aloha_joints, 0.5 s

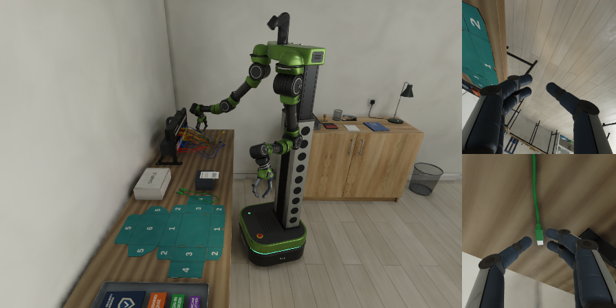R joints 45 37 45 -38 -93 -67, 448 -682 825, 5 -6 -100, 90 43 2, 22, tips 0 -20 145, 12 19 147, -12 20 147. L joints 33 -23 128 -28 -111 -35, 281 427 881, 33 34 -88, -94 6 -33, 22, tips 0 20 146, 12 -19 147, -12 -19 147. Torso joints 667. Base. Camera 691 1462 1706, -21 -86 -46, -97 24 -1
[0.580, -0.400, 2.233, -0.495, -1.930, -0.609, 0.18, 0.000, 0.020, 0.146, 0.012, -0.019, 0.147, -0.012, -0.019, 0.147, 0.783, 0.650, 0.787, -0.655, -1.623, -1.172, 0.18, 0.000, -0.020, 0.145, 0.012, 0.019, 0.147, -0.012, 0.020, 0.147, 0.667, 0.000, 0.000, 0.000]

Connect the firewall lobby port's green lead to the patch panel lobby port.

[0.580, -0.400, 2.233, -0.495, -1.930, -0.609, 0.17, 0.000, 0.020, 0.146, 0.012, -0.019, 0.147, -0.012, -0.019, 0.147, 0.785, 0.681, 0.650, -0.645, -1.530, -1.106, 0.18, 0.000, -0.020, 0.145, 0.012, 0.019, 0.147, -0.012, 0.019, 0.147, 0.667, 0.000, 0.000, 0.000]
